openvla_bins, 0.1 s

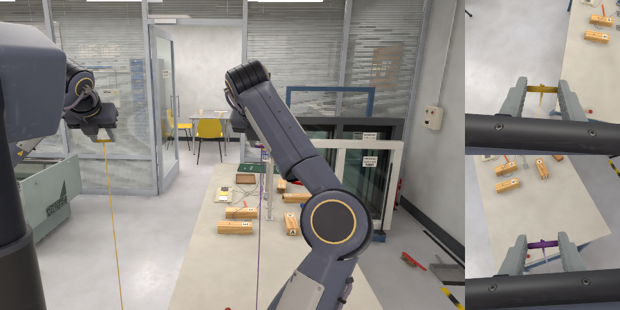R 76 -31 788, 21 50 84, 95 9 -29, 39. L -347 -48 834, -7 49 87, 100 -2 9, 39. Base. Camera 1637, 1 -96 -27

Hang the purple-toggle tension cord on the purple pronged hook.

128 128 128 128 128 128 67 128 128 128 128 128 128 0 129 138 125
